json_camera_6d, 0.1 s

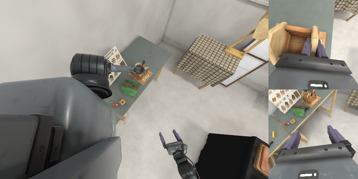R 237 313 638, -17 -53 83, 98 -14 11, 94. L 124 -234 1072, 40 -19 90, 78 59 -22, 21. Base. Camera 1042, 0 -37 -93
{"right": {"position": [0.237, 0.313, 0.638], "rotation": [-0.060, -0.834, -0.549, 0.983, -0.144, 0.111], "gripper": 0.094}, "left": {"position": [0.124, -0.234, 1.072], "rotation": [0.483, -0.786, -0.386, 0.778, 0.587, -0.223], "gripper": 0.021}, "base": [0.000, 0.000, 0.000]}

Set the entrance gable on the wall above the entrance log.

{"right": {"position": [0.237, 0.313, 0.638], "rotation": [-0.060, -0.834, -0.549, 0.983, -0.144, 0.112], "gripper": 0.094}, "left": {"position": [0.124, -0.232, 1.077], "rotation": [0.481, -0.787, -0.387, 0.779, 0.586, -0.223], "gripper": 0.000}, "base": [0.000, 0.000, 0.000]}
